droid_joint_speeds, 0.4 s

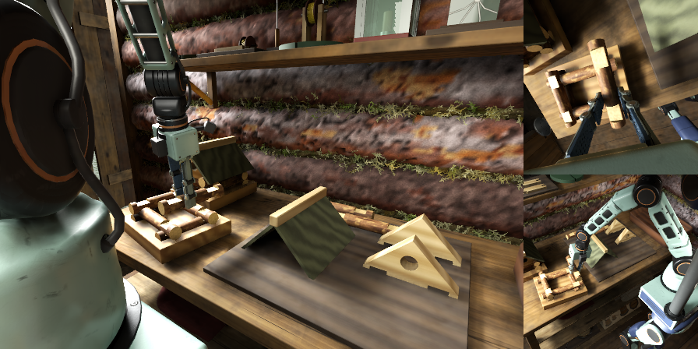R joints -43 32 -5 112 6 24 45, 434 320 136, 17 13 -98, -18 -97 -16, 33. Torso joints 404. Base. Camera 3 -214 391, 78 55 -29, 57 -82 -1

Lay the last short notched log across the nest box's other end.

[-0.08, 0.09, 0.00, -0.03, 0.00, -0.07, 0.07, 1.00, 0.000, 0.000, 0.000, 0.000]
